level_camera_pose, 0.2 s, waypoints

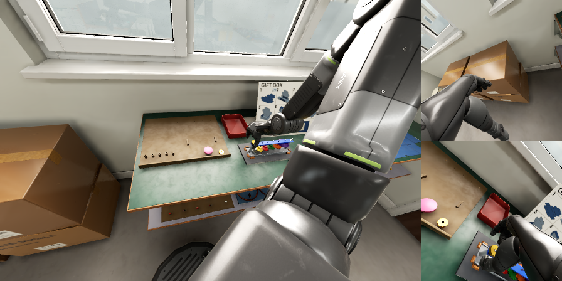R 234 458 442, 1 100 0, -21 1 98, 36, tips 15 10 125, 15 80 126, 6 43 75, -10 40 66, -21 39 59. L -447 311 16, 0 100 0, 71 0 -70, 96, tips 15 12 123, 21 -106 124, 4 -106 125, -13 -107 122, -28 -104 102. Base. Head -46 41. Camera 559, 8 73 68, 99 -10 0
R558615360501600500479501598036t500500500i500500500m500500500r500500500l500500500 L388578254500600500571500430096t500500500i500500500m500500500r500500500l500500500 B500500500 E500500

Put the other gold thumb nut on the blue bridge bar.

R554616360500600500459500591022t501513499i501484499m500500498
